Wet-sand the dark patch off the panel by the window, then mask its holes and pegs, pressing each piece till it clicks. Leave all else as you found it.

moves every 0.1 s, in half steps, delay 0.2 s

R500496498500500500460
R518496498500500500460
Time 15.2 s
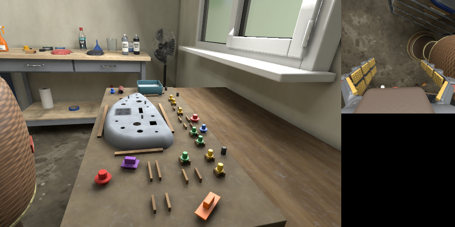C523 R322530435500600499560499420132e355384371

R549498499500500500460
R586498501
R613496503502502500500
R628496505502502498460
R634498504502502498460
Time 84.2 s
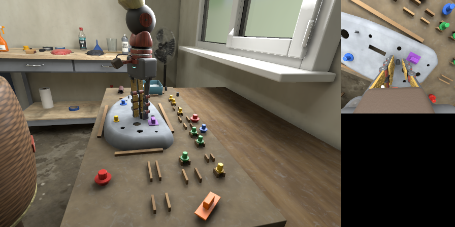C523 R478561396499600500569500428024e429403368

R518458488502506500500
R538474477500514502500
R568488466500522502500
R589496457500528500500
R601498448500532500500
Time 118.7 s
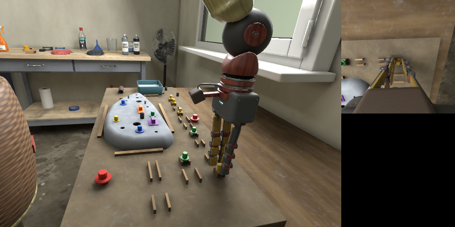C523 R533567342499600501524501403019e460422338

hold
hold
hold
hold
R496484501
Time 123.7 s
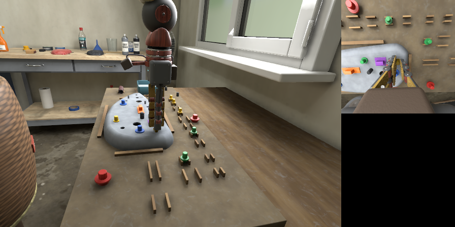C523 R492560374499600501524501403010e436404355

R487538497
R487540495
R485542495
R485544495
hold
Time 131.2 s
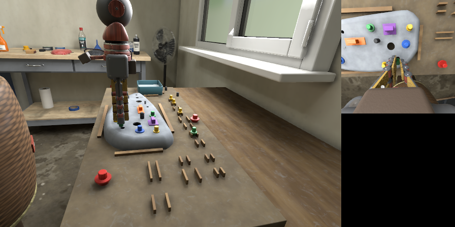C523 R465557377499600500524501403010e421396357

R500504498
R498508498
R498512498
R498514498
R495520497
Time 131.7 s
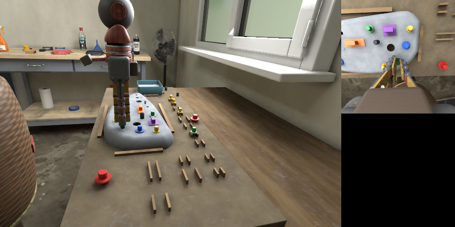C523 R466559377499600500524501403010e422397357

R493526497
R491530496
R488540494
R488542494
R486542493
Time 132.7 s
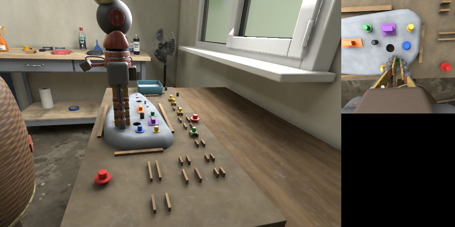C523 R466562377500600501523501403010e424399358

R498500498
R498496498500500502500
hold
hold
hold
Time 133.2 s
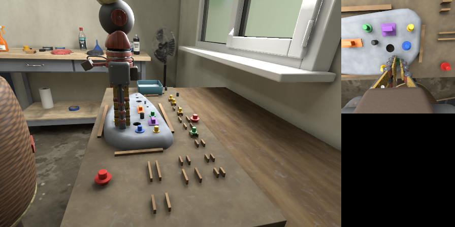C523 R466561377499600500523501403012e424398358

hold
hold
hold
hold
R498480498
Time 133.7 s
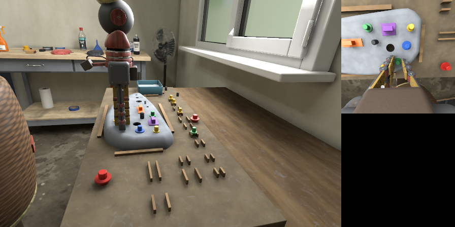C523 R466561377499600500523501403023e424398358

R499466494500500500505
R500462473
R500474445
R502486411
R501494387
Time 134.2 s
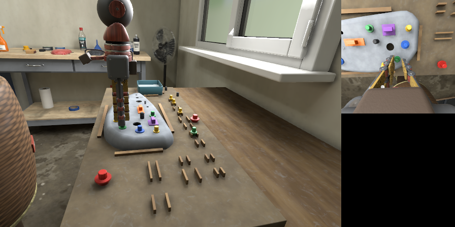C523 R465556374499600500523501403023e420394354

R501500372
R501502369
R500510375
R499516389
R498526420
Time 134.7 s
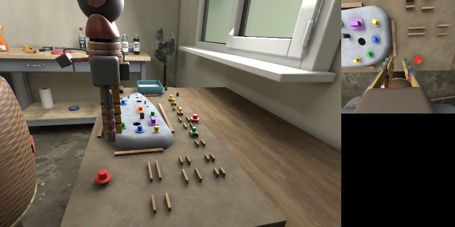C523 R466556345499600502523502403028e420393338

R499532451
R499522478
hold
hold
hold
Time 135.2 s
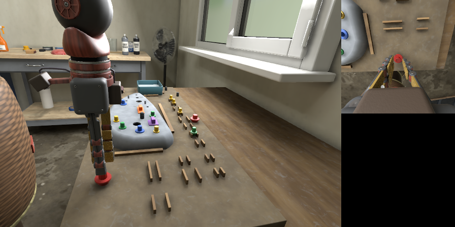C523 R467562330498600501523502403028e425397332

hold
hold
R498510500
R498520502
R497524503
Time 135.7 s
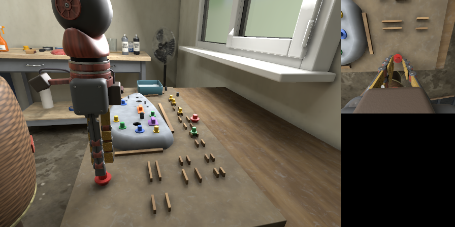C523 R467562330499600501523501403028e425397332

R498520500500500498472
R498514500
R498508500
R498502500
hold
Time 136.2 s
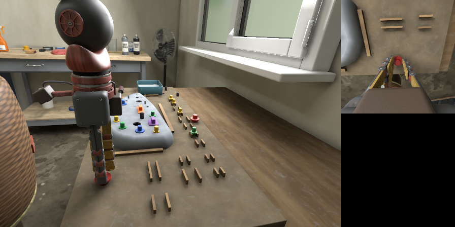C523 R467567331499600501523501403026e429401332

hold
R496482499
R496466501
R500444510
R501432524
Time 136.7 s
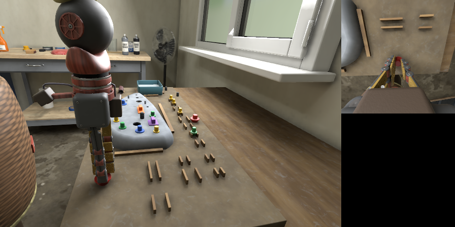C523 R467566330499600501523501403016e427399332

R507428556
R510438588
R516456615
R519474629
R519492635
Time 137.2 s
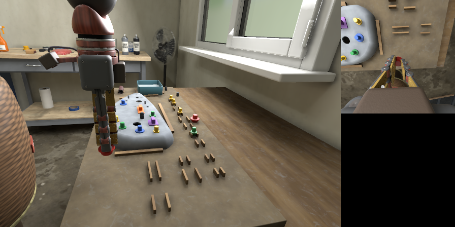C523 R468551343500600500523500403016e417391341

R517502636
R517512627
R514522614
R509532582
R505536550
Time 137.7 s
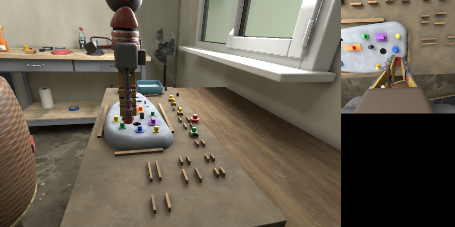C523 R473551376499600499523499403016e422394356

R501526520
hold
hold
hold
hold
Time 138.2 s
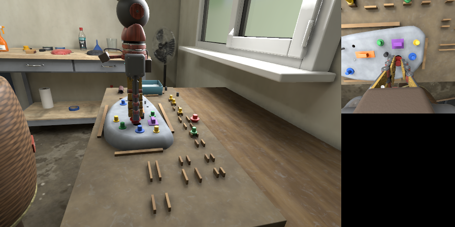C523 R474557385499600500523500403016e425398361

hold
hold
R500498498
hold
hold
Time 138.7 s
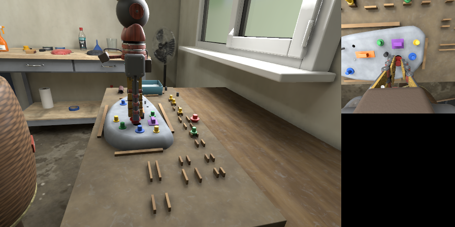C523 R474557385499600500523500403016e426398361

hold
hold
hold
hold
hold
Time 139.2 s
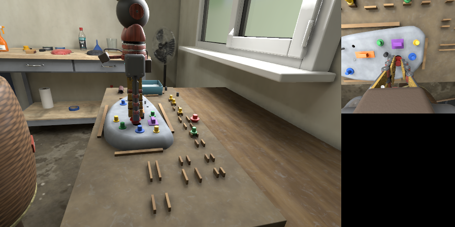C523 R475557385499600500523500403016e426398361

hold
R498496498
hold
hold
R500496498
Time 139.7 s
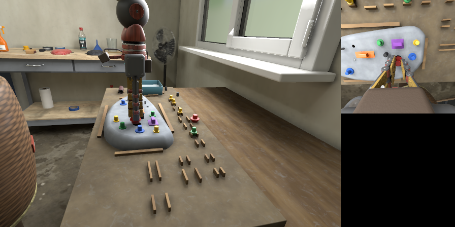C523 R474557385499600500523500403016e425398361

hold
hold
hold
hold
hold
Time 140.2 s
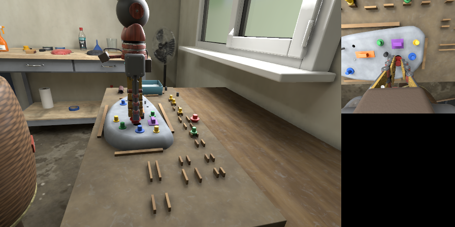C523 R475557385499600500523500403016e425398361

R502498500
R504500499
R504500499
R500500500
R500502500
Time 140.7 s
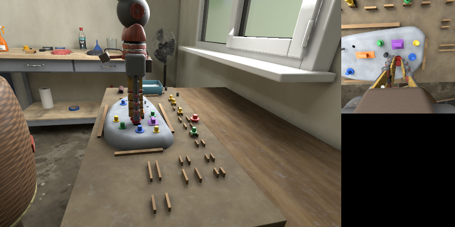C523 R475557385499600500523500403016e426399361

R498506498
R500510498
R498514498
R495518497
R493522497
